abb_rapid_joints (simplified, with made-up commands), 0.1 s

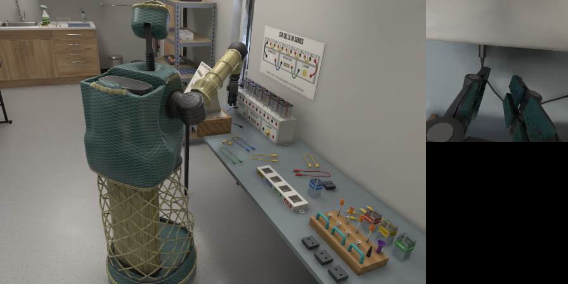R joints 115 2 26 63 -29 -57 78, 941 -47 98, -1 1 -100, -78 -62 0, 32. Torso joints 628. Base. Camera -1166 -967 957, 79 40 -46, 47 -88 5
MoveAbsJ [114.5,1.9,26.2,63.4,-28.8,-57.5,78.1], v10, fine, tool0;
g_MoveTo 32.4;
Set_torso [627.8];
Set_base [0.0,0.0,0.0];

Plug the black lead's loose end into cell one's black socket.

MoveAbsJ [118.4,3.2,23.2,71.1,-27.4,-53.4,89.7], v400, fine, tool0;
